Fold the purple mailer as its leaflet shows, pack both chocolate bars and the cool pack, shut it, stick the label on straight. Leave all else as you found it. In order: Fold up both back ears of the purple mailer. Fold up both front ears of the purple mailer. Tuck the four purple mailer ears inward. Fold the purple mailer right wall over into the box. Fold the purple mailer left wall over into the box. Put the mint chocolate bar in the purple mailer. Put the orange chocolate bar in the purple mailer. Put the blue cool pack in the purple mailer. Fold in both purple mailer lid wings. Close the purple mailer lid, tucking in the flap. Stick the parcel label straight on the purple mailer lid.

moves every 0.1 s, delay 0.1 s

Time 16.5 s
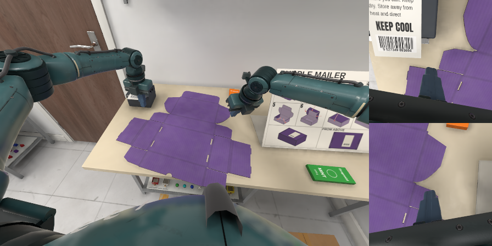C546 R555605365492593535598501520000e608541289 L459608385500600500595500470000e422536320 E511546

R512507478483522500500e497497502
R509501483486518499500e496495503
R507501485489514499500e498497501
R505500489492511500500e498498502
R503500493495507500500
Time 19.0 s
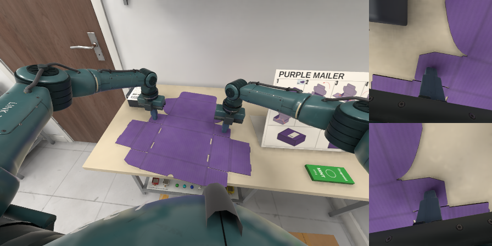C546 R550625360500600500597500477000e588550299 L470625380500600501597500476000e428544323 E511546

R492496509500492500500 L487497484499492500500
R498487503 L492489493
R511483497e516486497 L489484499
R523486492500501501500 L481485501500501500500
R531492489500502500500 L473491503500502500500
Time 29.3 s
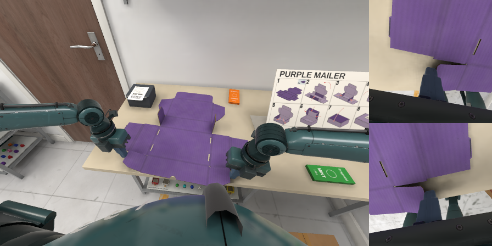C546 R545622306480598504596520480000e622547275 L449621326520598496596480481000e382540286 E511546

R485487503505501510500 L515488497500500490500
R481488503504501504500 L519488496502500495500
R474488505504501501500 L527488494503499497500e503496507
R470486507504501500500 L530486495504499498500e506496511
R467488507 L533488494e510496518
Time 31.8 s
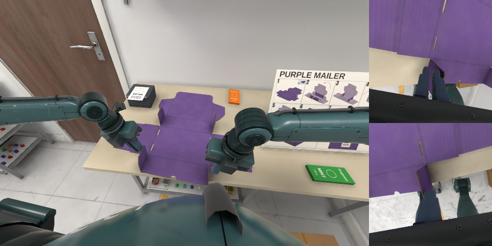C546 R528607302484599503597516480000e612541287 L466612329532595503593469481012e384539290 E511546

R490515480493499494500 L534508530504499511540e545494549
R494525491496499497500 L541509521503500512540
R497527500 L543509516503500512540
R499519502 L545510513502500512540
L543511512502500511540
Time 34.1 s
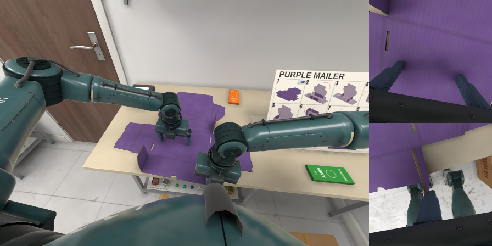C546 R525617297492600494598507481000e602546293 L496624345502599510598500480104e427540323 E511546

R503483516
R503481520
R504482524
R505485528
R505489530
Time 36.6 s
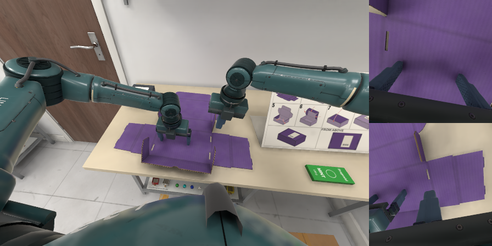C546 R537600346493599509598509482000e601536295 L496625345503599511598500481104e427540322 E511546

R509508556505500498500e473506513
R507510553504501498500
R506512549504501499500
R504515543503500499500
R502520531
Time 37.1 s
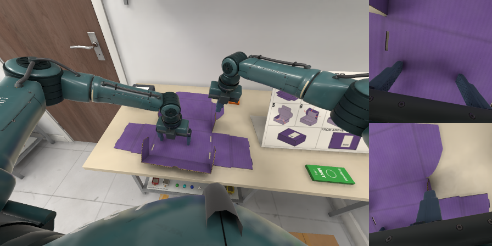C546 R541603371496599516598507482000e586540301 L496624345503599511598500481104e427540322 E511546

R499525517
R498529506
R497529501501500500500
R498520500
hold
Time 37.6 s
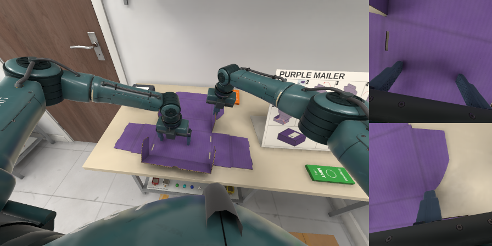C546 R541616379496598518598507483000e575548303 L496624345503599511598500481104e427540322 E511546

R500502501
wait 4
R500502501
hold
hold
hold
R498496495501500500500
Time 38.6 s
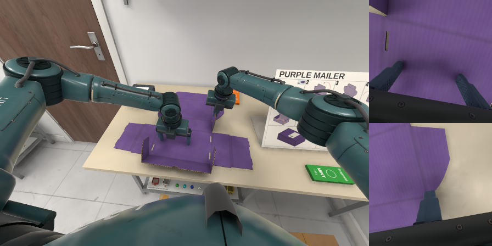C546 R541617379496598518598507483000e575549303 L496624345503599511598500481104e427540322 E511546

R497490489502500500500e521488497
R497484486504500499500
R496483484505500499500
R495483480505500499500
R494485476504500499500
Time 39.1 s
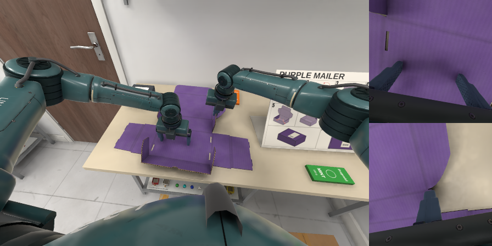C546 R540611374497597524598507483000e585544301 L496625345503599511598499480104e427540322 E511546

R493489473504500499500
R493494471504500499500
R493499470504500499500e517491493
R493507469503500499500e512493494
R493512470503500499500e510499495
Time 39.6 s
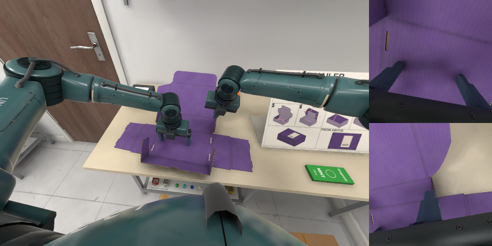C546 R537603363499594535598507483000e596537297 L496625345503599511598500480104e427540323 E511546

R495516473503501499500
R496521479502501499500
R498523485501500499500
R500521493
hold
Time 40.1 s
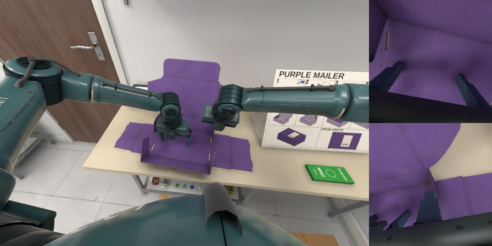C546 R534605349500590543598508484000e600537296 L496624345503599511598500480104e427540323 E511546

hold
hold
R500511501
R497512498
R495514496
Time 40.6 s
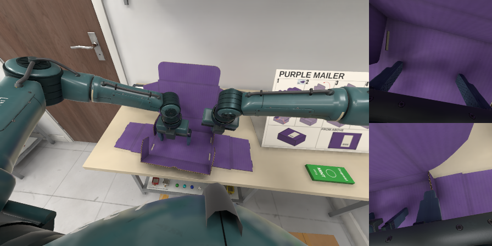C546 R533607347500591543598507483000e600537296 L496624345503599511598500480104e427540323 E511546

R495514497
R497512499
R498511500499500500500
hold
hold
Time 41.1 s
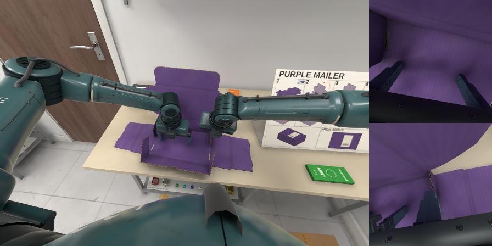C546 R532609345501590544598507483000e598538296 L496624345503599511598500480104e427540323 E511546

L498495500
L497480500499502501495
L496465500499513500500
L494461499499525501491e487478495
L491461498499534502500e484478493
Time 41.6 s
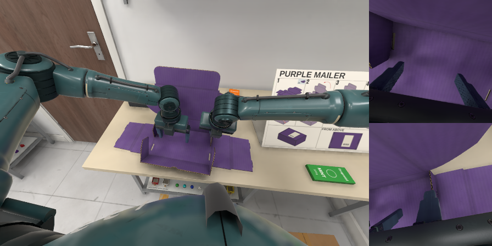C546 R532608345502590544598507483000e598538296 L495616344503600510596500473099e424536322 E511546

L490464497498539502494e484480492
L486469495498541502500e481484490
L482474492498541502494
L476484488499541501500
L471493484499541500495
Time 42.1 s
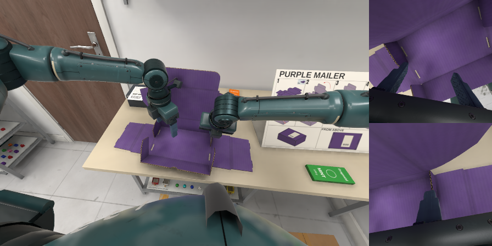C546 R532609345502590544598507483000e598538296 L488599342505600505558501418082e415527317 E511546

L467500482499542500500
L467503482499540500497e471504479
L473511484499533500500e477503482
L480517486499524500500e484507487
L488521489500513500500
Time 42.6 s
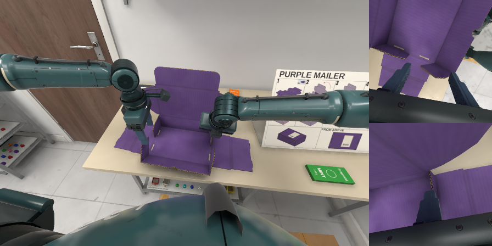C546 R532609345502590544598506483000e598538296 L473598333507600500491500400074e399529307 E511546

L494522491
L499515494
L500506498
hold
hold
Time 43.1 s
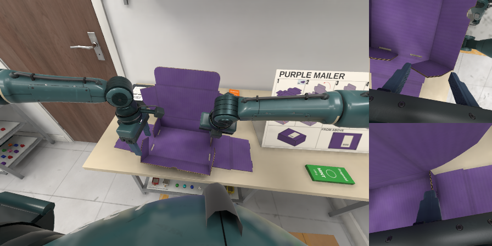C546 R532609345502590544598507483000e598538296 L470606328507600499480501402074e396533304 E511546

hold
L500501502
L500501503
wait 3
L500503510
L501504519
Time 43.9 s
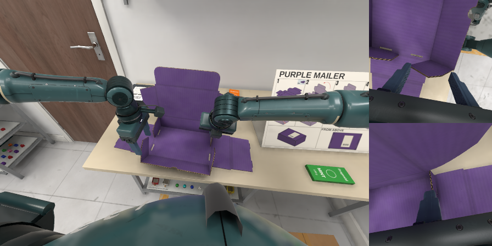C546 R532609345502590544598507483000e598538296 L470606329507600499480501402074e396533305 E511546

L502501524
L503498526500500501500
L504501527
L505503527
L505505526
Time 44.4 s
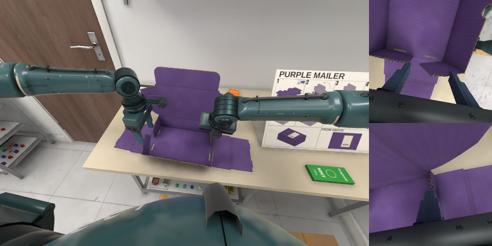C546 R532609345502590544598507483000e598538296 L471605340507600498480499402074e401533309 E511546

L504508525e514500510
L503512520
L502515513
L501512506
hold
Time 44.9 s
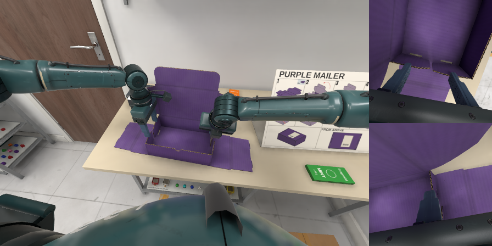C546 R532609345502590544598507483000e598539296 L473608350507600498480500402073e407534313 E511546

hold
R493509501
R490506501
R492497501
R503486500498500500500
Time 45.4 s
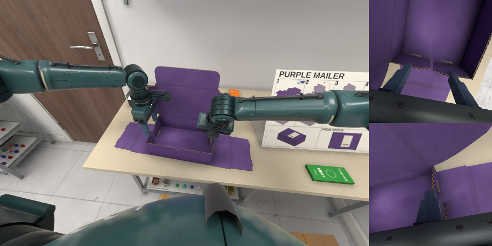C546 R530609345501590543598507483000e597539297 L474608350507600499480500402073e407534313 E511546

R523486492494500500500e520487489 Le501504501
R542493484489500501500e533488480
R553503481485500501500
R554510481485500501500
R552518484485500500500
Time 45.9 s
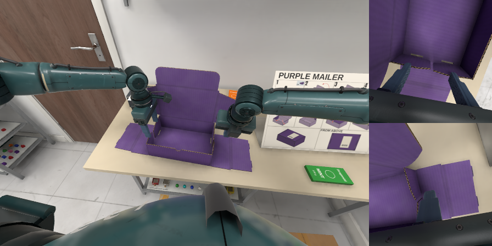C546 R547607338500596528598505482000e608536290 L473609350507600499480501402074e407535313 E511546

R552524488485501500500
R551530490485501500500
R548531491486501500500e513510486
R534528494490500500500e507507492
R519522498495500500500
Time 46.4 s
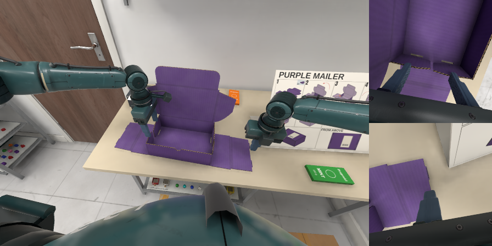C546 R572619331500600503598501480000e620539278 L473608350507600499480501402074e407534313 E511546

R507520500
R502519501
R500512502
R500504502499500500500
hold
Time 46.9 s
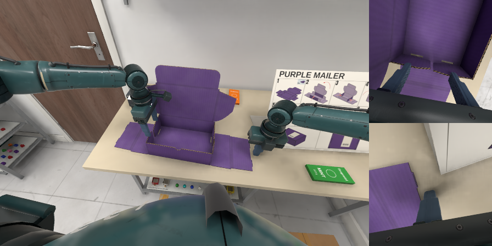C546 R576626331500600500598500480000e621543278 L474608350507600499480501402074e407534313 E511546

hold
R497504503 L500510500
R494503505 L502510500
R490503506 L503510500
R489503505 L505510499
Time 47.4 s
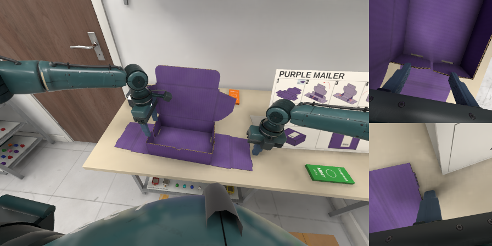C546 R575626332500600499598500480000e620543279 L474608351507600499480501402074e407534313 E511546

R492499503
R495495501
R494490501
R494487502
R493486503
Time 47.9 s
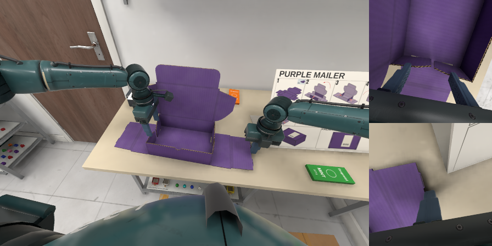C546 R573624332501600499598499480000e619542280 L475608350507600500480501402074e408534314 E511546

R493487503
R498495501
R505505500
R506514500
R504517500
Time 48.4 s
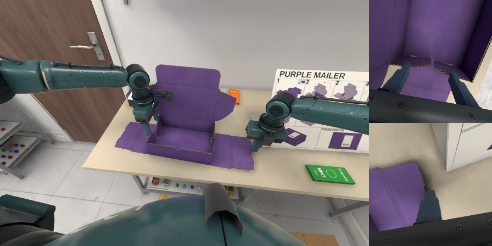C546 R573620332500600499598500480000e620541279 L475608350507600500480501402074e408534314 E511546

R499513501
R496507502501500501500
R495500503502500505500e502498498
R495495502502500510500 L500510499
R493491502503500514500
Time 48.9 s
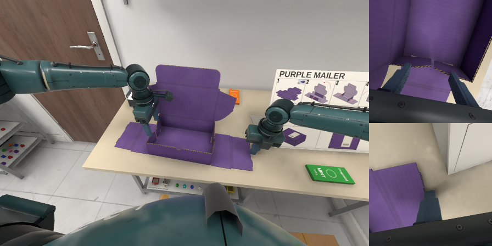C546 R573625332496600501598504480000e620544279 L475608350507600500480501402074e408534314 E511546

R491489503503500516500 L501511499
R489488504505500516500 L501511498
R487488504506500515500
R484488503507501512500
R481488504508501509500 L500510498
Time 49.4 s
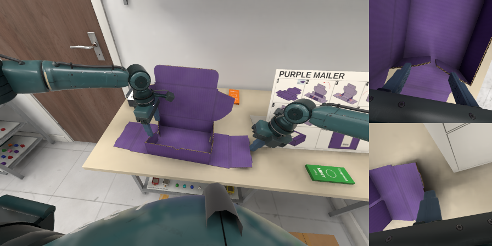C546 R570619333472596508594530481000e626545270 L476608350507600500480501402074e408534314 E511546

R479489504508501505500 L500510498
R478491504507502503510 L502510498
R474492505507502501506
R474492506507502500516
R477486506507503499500
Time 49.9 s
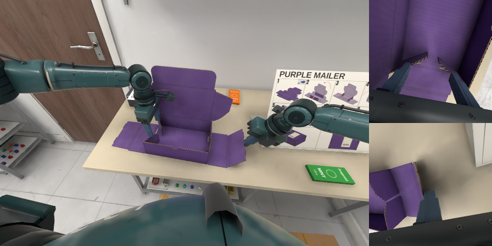C546 R561614335467592522591537482000e628544268 L476608350506600499480500402075e409534314 E511546

R480479506506503499534e495488509
R479477507506503499500 Le500500500
R477480508507503499534 L501510498
R474486509508503499500
R472491510508503499526
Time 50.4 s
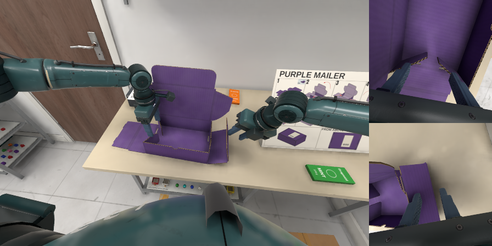C546 R550604337471589535591537481041e625540273 L476608350506600499480500402074e409533314 E511546

R471497510507503499500
R471502509507503499513
R471507509506502499500
R473509508505502499500
R484507505503501499500
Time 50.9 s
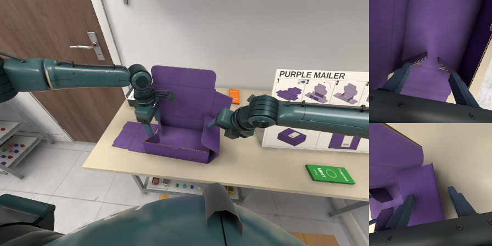C546 R535603342475584547591538482067e616542283 L476608350507600499480500402074e409533314 E511546

R494504502
hold
hold
R494505504502501496497
R488509506504501491489
R486512507503501488500
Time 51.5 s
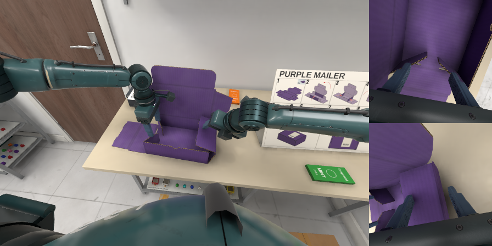C546 R531605343477583550591536482064e611544287 L476608350507600499480500402074e409533315 E511546

R489512505502501488493
R494513504501501487500
R497514502500500486494e476497514
R500514501500500485500e476496513
R501514500500500485496
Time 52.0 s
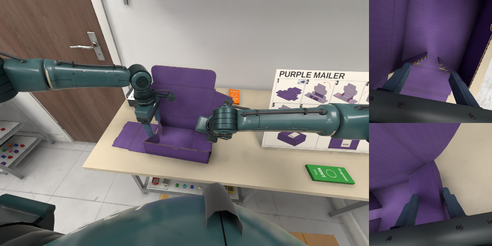C546 R527609345495584554597518481046e598544296 L476608350507600499480500402075e409533315 E511546

R504514500499500485500
R505513500498500486494
R506510499497500487500
R506507499497500490490
R506506499498500494482
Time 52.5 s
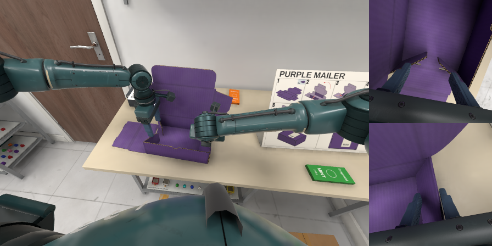C546 R529615344519582553598490482035e587544300 L476608350507600499480500402075e409533314 E511546

R507506500499500497490
R506507500499500498490
R507508499499501498490
R507508499499501499490
R506508500499501499490
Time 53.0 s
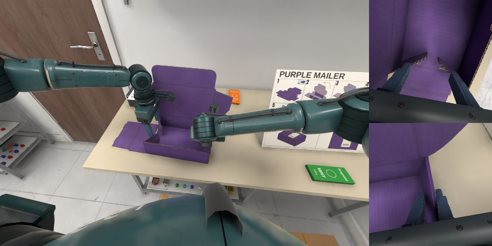C546 R530615344521582553597486483021e587544301 L476608350507600499480500402075e409533315 E511546

R505508500499501501490
R504508500500501505490
R503508500500501507491e512503495
R503507500500501507492e509501496
R503507500500501503493e504502498
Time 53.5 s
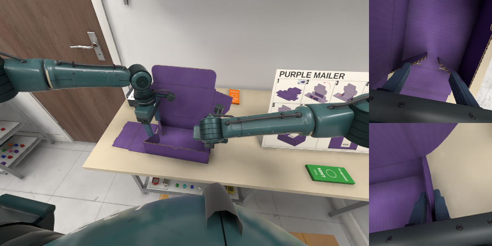C546 R530616344512583555598497482014e592545299 L476608350507600499480500402075e409533315 E511546

R503506501499501500494
R503506501498501499494
R503506501499500499494
R502506501499500499500
hold
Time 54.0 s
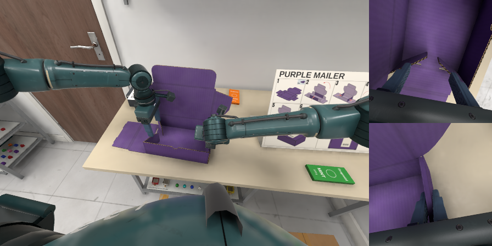C546 R530616344510583555598500482010e594545298 L476608350507600499480500402075e409533315 E511546

hold
hold
R502510501499500500506
R502514501
R502519501
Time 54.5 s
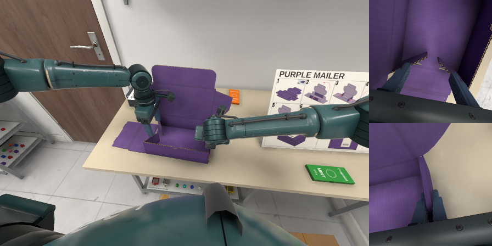C546 R530616344510583555598500482009e594545298 L476608350507600499480500402075e409533315 E511546

R502522501498500500506
R502523500
R501521500
R501518500498500500500
hold
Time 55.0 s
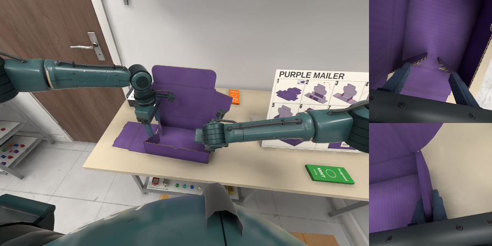C546 R531620345511582556598500482010e593548298 L476608351507600499480501402074e409533315 E511546

hold
hold
hold
hold
hold
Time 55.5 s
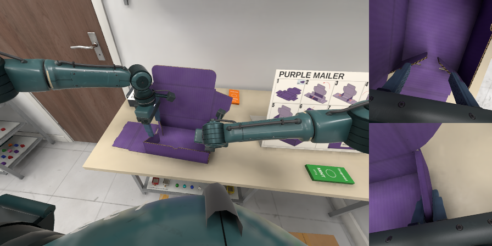C546 R531621344511583555598500481009e593548298 L476608351507600499480501402074e409533315 E511546

R501515501500500500490
R500514501
hold
R500513501500500499500
R501513500499500495500
R503513500498500490500
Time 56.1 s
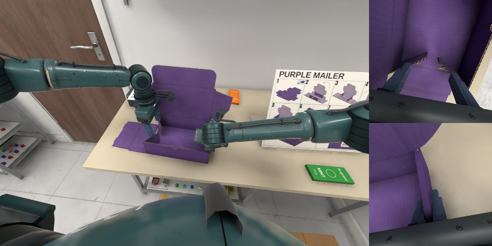C546 R531621344511583555598500481009e593548298 L476608351507600499480500402074e409533315 E511546

R504512499497501485500
R506512499496501481500e470499511
R507511499495503478500e465498512
R507511499495503478500e465500511
R506511499496503482500
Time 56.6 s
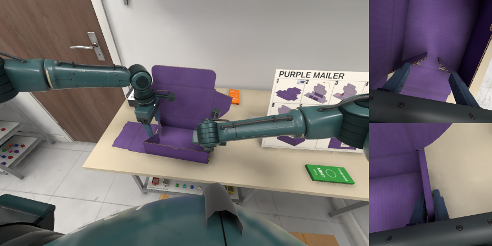C546 R531621344520582553598486484015e588546300 L476608350507600499480500402074e409533315 E511546

hold
hold
R503513499499504496491
R502515500500504503503
R501516500501503507500
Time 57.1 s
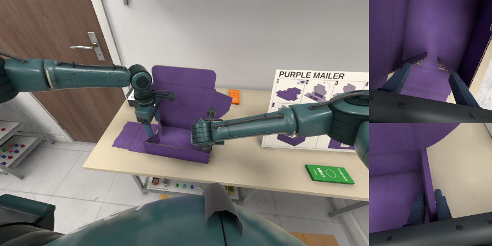C546 R532621344525582552597481484019e585546301 L476608350507600499480500402075e409533315 E511546

R500516501503502509500
R502517501503501506500
R503518501
R505518501
hold
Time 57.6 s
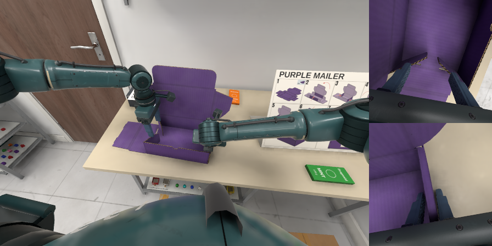C546 R530622344515584552598494482022e590548299 L476608351507600499480501402074e410534315 E511546

hold
R504514502503500499497
R504510502504500500494
R503506502504500501500e502501499
R502503502504500501481
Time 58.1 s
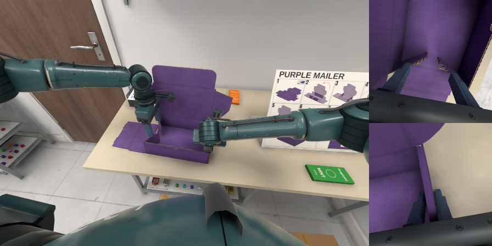C546 R530622344514585551598494481019e590548299 L476608350507600499480500402074e409533315 E511546

R502502502
hold
hold
hold
hold
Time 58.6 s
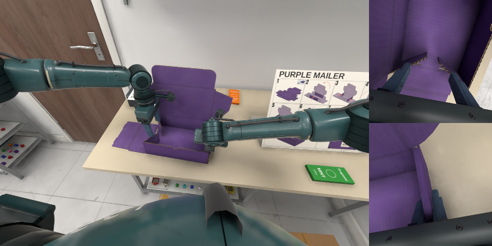C546 R531622343511585551598498481009e592548298 L476608350507600499480500402074e409533315 E511546

R501503503
R502503502503500492500
R504505502502500487500
R505506502501500483500
R506507501500501480500
R507508501500502478500
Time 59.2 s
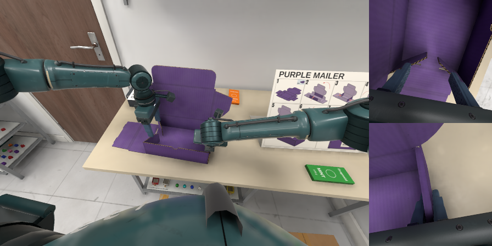C546 R531622343514585551598494484011e591547299 L476608350507600499480500402074e409533315 E511546

R507509501500503478500
R506509501500504482500
R505510501501504486500
hold
hold
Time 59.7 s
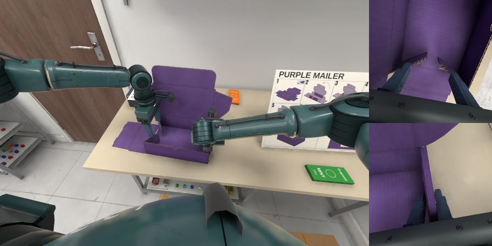C546 R532622344525583550597480486019e585547301 L476608350507600499480500402074e409534315 E511546

R504508501502504492500
R503505502502504495500e490500503
R503502502503504497500e494499502
R502500502503503498500
R502499502503502497500
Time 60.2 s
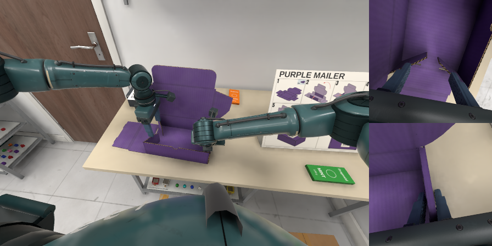C546 R532621343523584550597483483018e586546301 L476608350507600499480500402075e409533315 E511546

hold
hold
hold
R504503502502500493504
R504504502502500491500
R504505502501501489500
